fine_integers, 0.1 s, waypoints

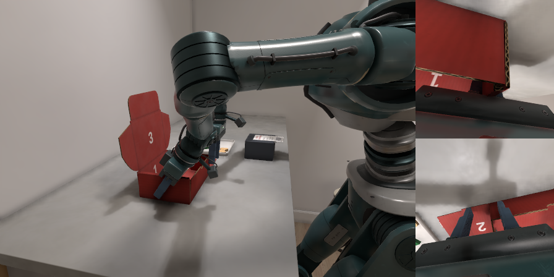R 424 -101 59, 5 1 -100, -1 100 1, 50. L 519 120 26, 56 1 -83, -1 100 0, 9. Base. Camera 223 740 362, 25 -93 -27, -97 -26 0
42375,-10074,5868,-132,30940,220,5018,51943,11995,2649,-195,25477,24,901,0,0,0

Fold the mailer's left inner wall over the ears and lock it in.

42432,-10080,5733,-119,30975,262,5019,51815,12016,1398,-109,25335,-42,717,39,10,-1
